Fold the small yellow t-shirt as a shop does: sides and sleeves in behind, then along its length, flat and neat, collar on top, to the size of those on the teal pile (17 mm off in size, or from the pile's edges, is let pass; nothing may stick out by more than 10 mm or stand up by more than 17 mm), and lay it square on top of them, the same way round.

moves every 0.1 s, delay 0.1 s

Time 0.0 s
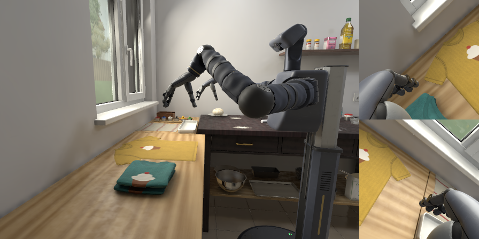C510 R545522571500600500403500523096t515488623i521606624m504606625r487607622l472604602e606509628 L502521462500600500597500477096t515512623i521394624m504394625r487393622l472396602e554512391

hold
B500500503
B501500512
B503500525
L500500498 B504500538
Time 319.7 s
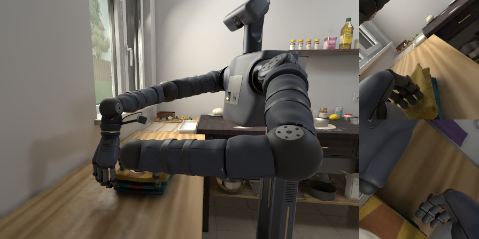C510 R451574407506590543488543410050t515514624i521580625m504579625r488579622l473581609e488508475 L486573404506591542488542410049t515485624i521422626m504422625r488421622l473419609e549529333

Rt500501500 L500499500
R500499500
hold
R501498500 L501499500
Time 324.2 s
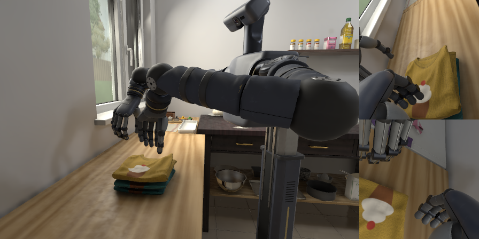C510 R458544435501599515452514414048t515515624i521579625m504578625r488579622l473581609e478492529 L485545397496600499536500407048t515485624i521422626m504422625r487421622l473419609e553509325

R511496523502511502500 L499494500497487501500
R513496521501512501500 L499494500496487501500
R515496521501514501500 L500495501496487501500
R517497521502515501500 L499496501497486501500
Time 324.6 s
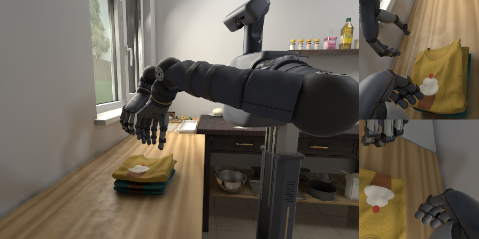C510 R463543445502599516436514424048t515515624i521579625m504578625r488579622l473581609e480489537 L484543396495600493554496416048t515485624i521422626m504422625r487421622l473419609e554507325

R518498520502515501500e503491509 L499496501497486501500
R518498517502514501500e503490506 L499497501497487501500
R517498515502514501500 L499498501497488501500e495498501
R516499513501513500500 L499499500498489500500
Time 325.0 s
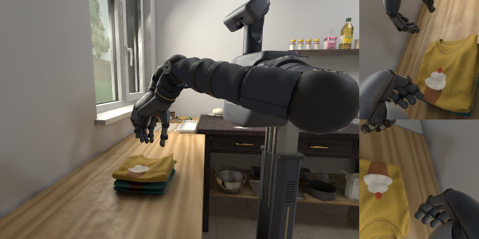C510 R471542453504598518421514440048t515515624i521579625m504578625r488579622l473581609e482486540 L484542397496599488569494428048t515485624i521422626m504422625r488421622l473419609e552506325

R513499511501511500500 L499498500498490501500
R511501509502508500500 L500501500498492500500
R509499506501507500500 L499500501499494500500
R506500504501505500500 L499500501499496500500
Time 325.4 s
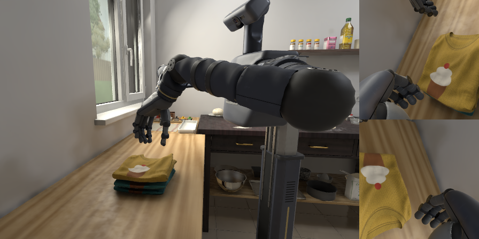C510 R476541457506598519413514452048t515515624i521579625m504578625r488579622l473581609e482485540 L483541397497599485578493438048t515485624i521422626m504422625r488421622l473419609e550506325

R504500502 L500500500499498501500
R502500501500501500500 L500499500500499501500
hold
L500500500
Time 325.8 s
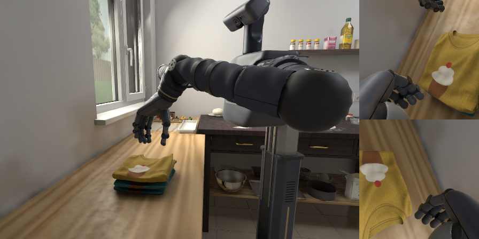C510 R477541457506598519412514454048t515515624i521579625m504578625r488579622l473581609e482484540 L483541397497599485579493439048t515485624i521422626m504422625r488421622l473419609e550506326

hold
hold
Lt513494501i501491500m500496501r500499500
Lt538475495i502470495m500484502r499490501l499497500
Lt552453480i504452485m500451495r498471499l495486496
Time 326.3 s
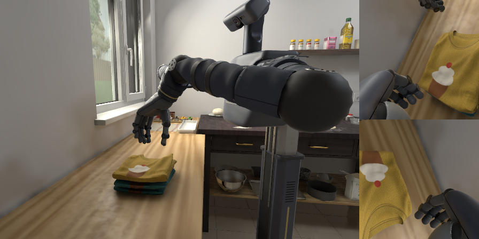C510 R477541457506598519412514454048t515515624i521579625m504578625r488579622l473581609e482484540 L483541397497599485579493439050t531478625i522410625m504416626r487418622l473418609e550506326

Lt539437463i505449474m500443487r497454490l491475490
Lt504434455i504466478m501448476r496452480l490469482
Lt488455467i502485487r497468482l492474481
Lt486478483i501494494m500487488r499485489l496484487
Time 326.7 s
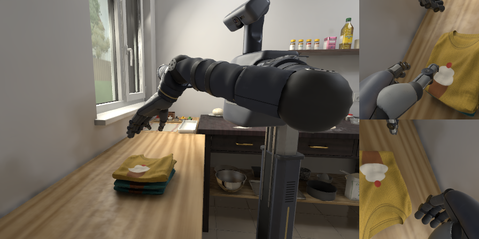C510 R477541457506598519412514454048t515515624i521579625m504578625r488579622l473581609e482484540 L483541397497599485579493439033t565403578i527359600m504351607r483364606l462385593e550506326

Lt491494497r499492492l498492492
Lt495498501i500498498m500498498
L501500501500501500500t497499501l500498498
R500500501500499500500 L501502501500502500500i500500499l500498498
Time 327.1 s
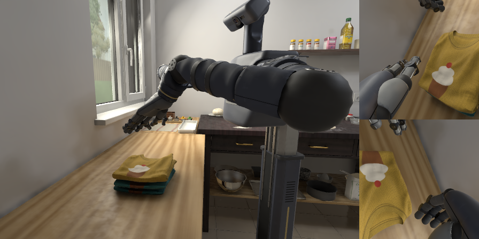C510 R477541457506598519412514454048t515515624i521579625m504578625r488579622l473581609e482484540 L483541397497599485579493439030t556397575i527356597m504347602r482356598l460378587e550506326

R499500502500498500500 L501504503501504500500t500499499
R499500503500497501500 L501506504502506501500t501500499l500499498
R499500503499496501500 L502508506503508502500l500499498
R499500503499495500500 L502510507504510502500l500500499
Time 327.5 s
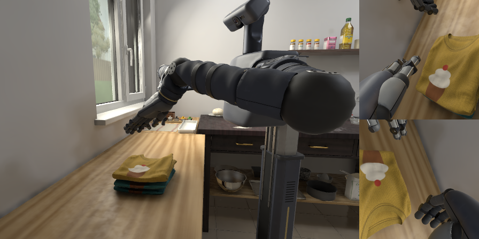C510 R477542458505598519414513451048t515515624i521579625m504578625r488579622l473581609e482485542 L484544399494599488574496432030t556396574i527356596m504347602r482356598l460377584e552507325

R498501504499494500500 L502512509504512502500t499500500i500500501l500501501
R498501505499494501500 L503514510505514502500
R498501506498493501500 L503517512506516502500
R498501506498492501500 L503517512506516502500
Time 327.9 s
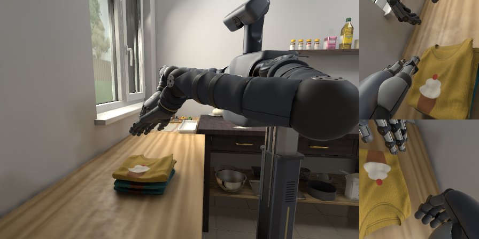C510 R476542460502599517419512442048t515515624i521579625m504578625r488579622l473581609e484486547 L485550403490599497558503419030t555396574i527356597m504347602r482356598l460377585e554510325

R497501506498492501500 L502517513506515502500i500500499
R497500506498492501500 L502518513506515502500
R497500506499492500500 L502518512506515501500i500500499
R497501506499492500500 L502517512506515500500
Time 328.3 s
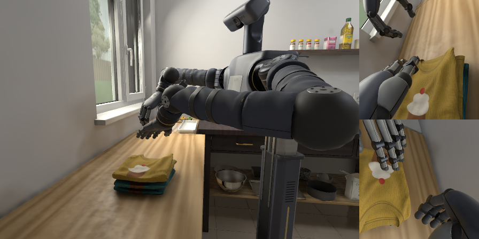C510 R474542463499599515427510433048t515515624i521579625m504578625r488579622l473581609e487488553 L485557409488599508538512408029t555396574i527356596m504347602r482356598l460378585e554514326

R497501506498492501500 L502517513506514500500
R497501507498492501500 L502518513506514500500
R497501507498492500500 L502518513506514499500
R497501506498491500500 L502518513506514499500
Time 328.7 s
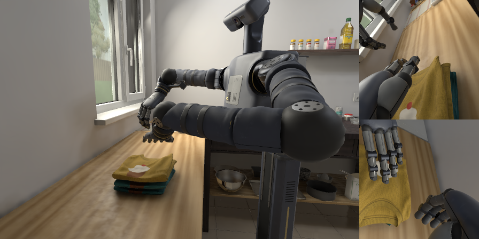C510 R473543465497599512435507424048t515515624i521579625m504578625r488579622l473581609e491489559 L486565415491598519518521404029t555396574i527357596m504347602r482356598l460378585e550520329

R497501506498491500500 L502518514506514499500e486515511
R497501506498492500500 L501518516506515498500e484516513
R497501506498492500500 L502518516506514498500e484517514
R497501507499492500500 L502518515506512498500
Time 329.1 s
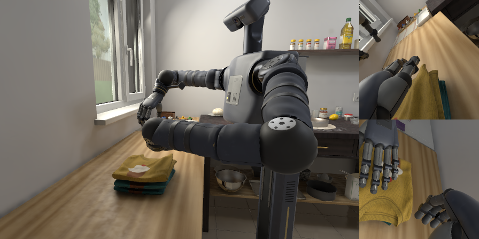C510 R472543468495599509446505416048t515515624i521579625m504578625r488579622l473581609e494491565 L488573422499596529498529404029t555396574i527357596m504347602r482356598l460378585e544528335

R497501507499492500500 L501517511504510498500
R497500506498492500500 L500516507503507499500
R497501505498492500500 L501515504
R498501505498493500500 L501513502500501500500
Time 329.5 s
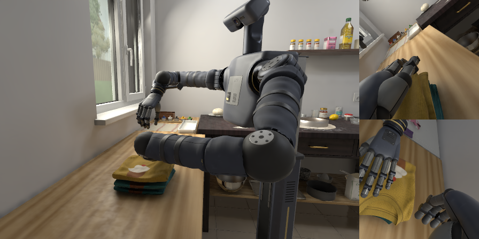C510 R470544470494600506456503410048t515515624i521579625m504578625r488579622l473581609e497492568 L488580426504594534488534407029t555396574i527357596m504347602r482356598l460378585e541533339

R498500505498494500500 L500511500
R498500504499494500500 L500509499
R498500503499495500500 L500507500
R499500503499497500500 L500506500
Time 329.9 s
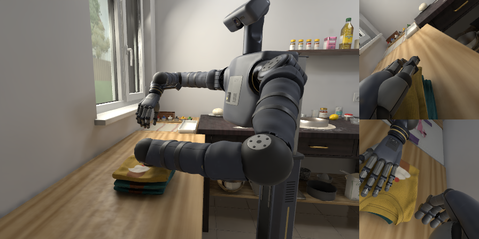C510 R469544472494600503464501407048t515515624i521579625m504578625r488579622l473581609e499493571 L488584426504594534488534407029t555396574i527357596m504347602r482356598l460378585e541535340

R500501502500498500500 L500504500
R500501501 L500502500
Li500500501
hold
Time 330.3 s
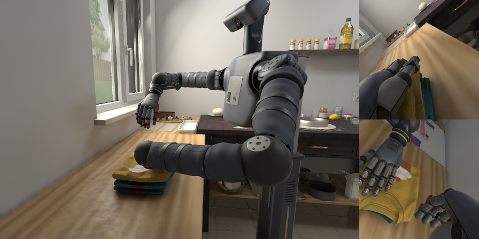C510 R469544473494600503466501406048t515515624i521579625m504578625r488579622l473581609e500493571 L488585426504594534488534407030t555396574i527356596m504347602r482356598l460378585e541536340

hold
hold
L500502500
L500505500
L501505500
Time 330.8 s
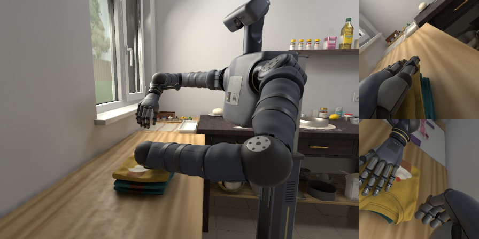C510 R469544473494600503466501406048t515515624i521579625m504578625r488579622l473581609e500493571 L488586426504594534488534407030t555396574i527356597m504347602r482356598l460378585e541536341

L501504500
L502502499
L502501498
L503501498
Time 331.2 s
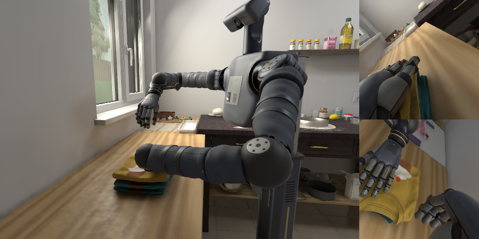C510 R469544473494600503466501406048t515515624i521579625m504578625r488579622l473581609e500493571 L489587426504594534488534407030t555396574i527356597m504347602r482356598l460378585e542536341

L503501498
L503500498
L503499498
hold
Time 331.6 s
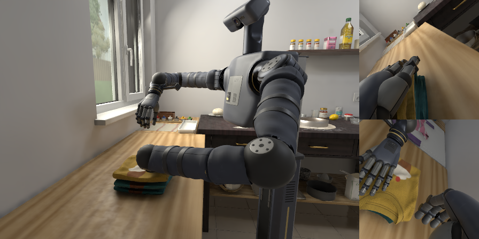C510 R469544473494600503466501406048t515515624i521579625m504578625r488579622l473581609e500493571 L490587425504594534488534407030t555396574i527356597m504347602r482356598l460378585e543536340

L501500500
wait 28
Lm501500501
hold
Ri500501500
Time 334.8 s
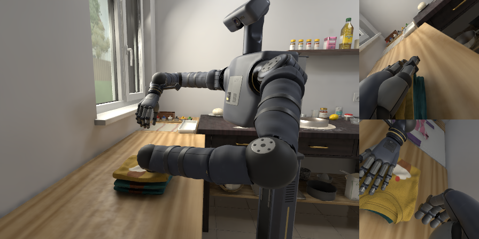C510 R469544473494600503466501406048t515515624i521579625m504578625r488579622l473581609e500493571 L490587425504594534488534407030t555396574i527356597m505346602r482356598l460378585e543536340

Rt518504501i501511500m500506502r500501500 Lm500499499
Rt542529493i502532494m500526502r499514501l498504499 Lm500499498
Rt552552477i504548484m500549495r497538495l495512497
Rt534567460i505550474m500563478r496554483l490530487 Lm500499498
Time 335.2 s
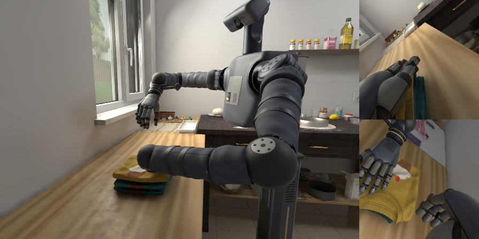C510 R469544473494600503466501406053t546530623i522601623m504595628r487588623l472583608e500493571 L490587425504594534488534407030t555396574i527356597m505346602r482356598l460378585e543536340

Rt500563456i504532478m500546476r496546478l490535480 Lm500498497
Rt487540470r498523485l494523484 Lm500498497
Rt485519487i501505495m500508492r499510491l498510491
Rr499505494l499504495 Lm500498496
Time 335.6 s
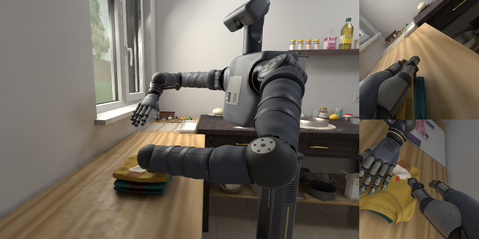C510 R469544473494600503466501406031t562600576i527642599m504651604r483640603l461618590e500493571 L490587425504594534488534407029t555396574i527356597m504347603r482356598l460378585e543536340

Rt495503499i500501499l499504496 Lm500498496
Rt497501501 Lm500498495
R500500499499499500500t499501500 Lm501497493
R500502498i500499500 L500499499m501496492
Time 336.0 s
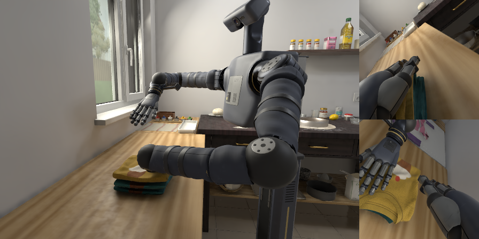C510 R469544473494600503466501406029t556604575i527642599m504654602r482644597l460623585e500493571 L490587425504594534488534407030t555396574i527356597m504346601r482356598l460378585e543536340

R499504497499499500500e499498499 L500496499m500500501
R499506495498499500500i500499500 L500494500m499502504
R498508493497498500500i500504495 L500492500m499502504
R497511491496497500500 L500491499m500502503
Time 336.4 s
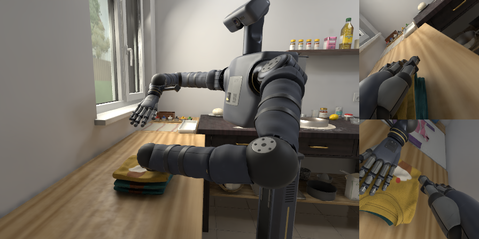C510 R469546471494600500468498405027t556604574i526638603m504654602r482645597l460623585e499494571 L490586424504594534488534407030t555396574i527356597m504345600r482356598l460378585e543535339

R497513489496497500500 L499490498
R497515488496497501500 L499490498
R497515487495497501500 L499491496e499492497
R497515487495497500500 L498493494
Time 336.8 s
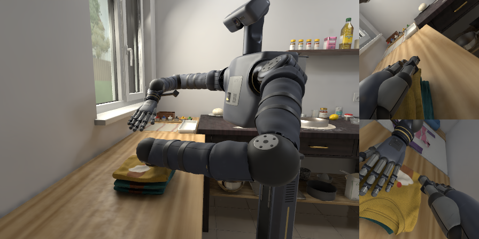C510 R467552466493600494472492404028t556604574i526641601m504654602r482645597l460623585e497498568 L490581424504594534488534407030t555396574i527356597m504347602r482356598l460378585e543533338

R497516487495497500500 L497493489
R497516486495497500500 L496494484
R496516486495497501500 L495494480
R497516486495497501500 L494495479
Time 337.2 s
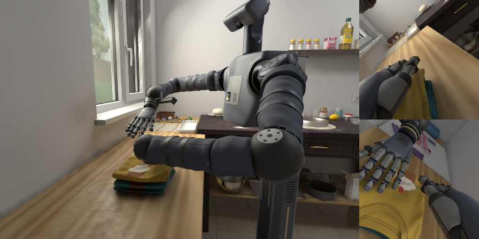C510 R466558459494599486477485404028t556604574i526641601m504654602r482645597l460623585e495503565 L488579418504594534488534407030t555396574i527356597m504347602r482356598l460378585e544531336

R497516486495498500500 L494496478
R497515486495498500500 L495497477
R497516486496497500500 L495498478
R496516486496497500500 L495500479
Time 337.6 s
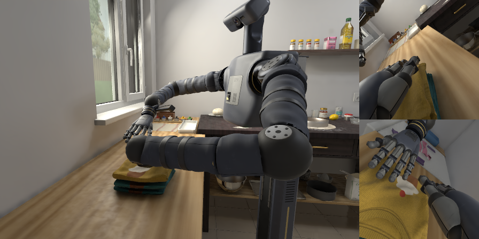C510 R464565453494598479481478404028t556604574i526641601m504654602r482645597l460623585e493509560 L486577409504594534488534407030t555396574i527356597m504347602r482356598l460378585e546529334

R496517484495497500500 L495501478
R496517483494498500500 L495502477
R496517483495498500500 L495503477
R496516483495498501500 L495504479e500496498
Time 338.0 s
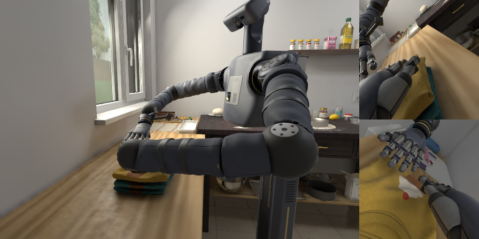C510 R463573446495596472484471405028t556604574i526641601m504654602r482645597l460623585e491515555 L483577399504594534488534407030t555396574i527356597m504347602r482356598l460378585e547528333

R497516485496498501500 L496504482
R497515488497498500500 L497504486
R498513492e499509491 L499505491
R500512496e499505494 L499506495
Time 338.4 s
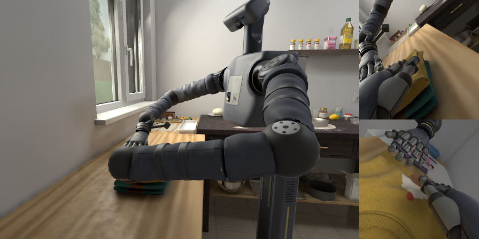C510 R461579439496594467487467407028t556604574i526641601m504654602r482645597l460623585e490521550 L482579392504594534488534407030t555396574i527356597m504347602r482356598l460378585e547527333

R500510498 L500507497
R500509499 L500508498
R500506499 L500508499
R500504499 L500507499
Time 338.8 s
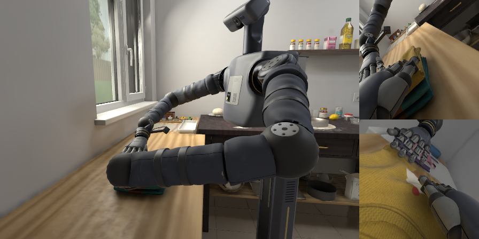C510 R461584439496594467487467407028t556604574i526641601m504654602r482645597l460623585e490524548 L482582390504594534488534407030t555396574i527356597m504347602r482356598l460378585e547528334

R500502499 L500505499
R500502500
L500501500
hold
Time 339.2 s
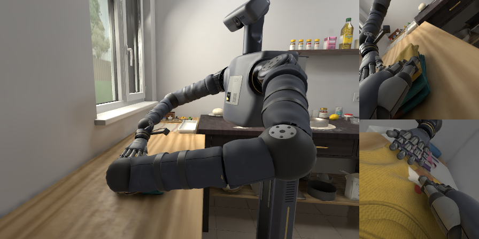C510 R461585438496594467487466407028t556604574i526641601m504654602r482645597l460623585e490524548 L482584390504594534488534407030t555396574i527356597m504347602r482356598l460378585e546529334

hold
R500502500 L500503500
R500503500 L501506500
R501504500 L501507500
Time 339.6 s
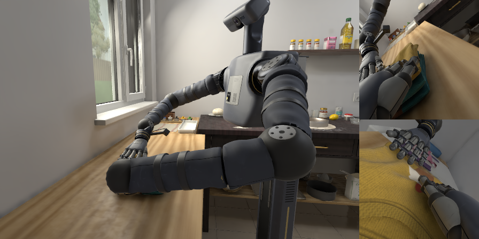C510 R461586438496594467487466407028t556604574i526641601m504654602r482645597l460623585e490525548 L482586390504594534488534407030t555396574i527356597m504347602r482356598l460378585e546530334

R501504500 L500505500
R500503499 L499503500
R499502498i500499500 L500502499
R500501497i501503495 L500501497
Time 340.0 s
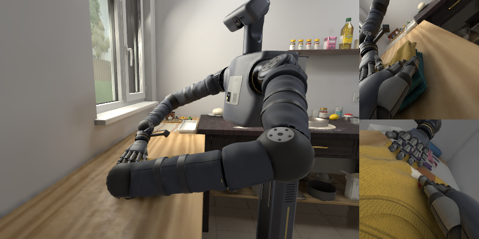C510 R461587438496594467487466407028t556604574i526640601m504654602r482645597l460623585e491526547 L482587390504594534488534407030t555396574i527356597m504346602r482356598l460378585e546530335

R500501497i501504494 L500500496
R499501496500500500500i501505492 L499500495
R499500496i501504493 L499500495
R499500496i500501497 L499500496
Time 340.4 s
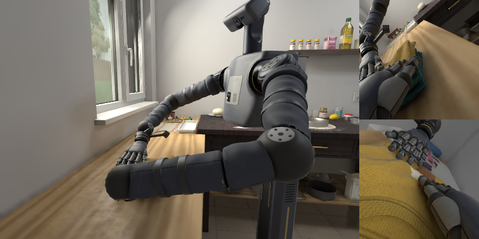C510 R461587436496594466487466407029t556604574i527643598m504654602r482645597l460623585e490526546 L482587388504594534488534407030t555396574i527356597m505346601r482356598l460378585e546530335

R500500496i500500499 L499500497
R500500497i500499500 L500500498
Ri500499500 L500500499i500501499
L500500499m499501501
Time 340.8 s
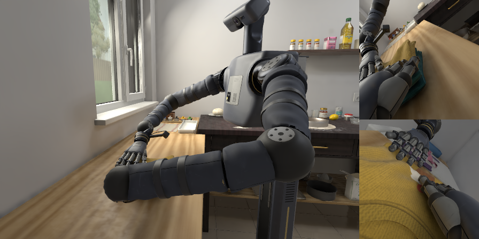C510 R461587435496594466487466407028t556604574i527640602m504654602r482645597l460623585e490526545 L481587387504594534488534407030t555396574i527357597m505346601r482356598l460378585e546530335

Ri500505493
Ri500506491 Li499501501
Ri500506491 Li500499501m500501501
Ri500501498
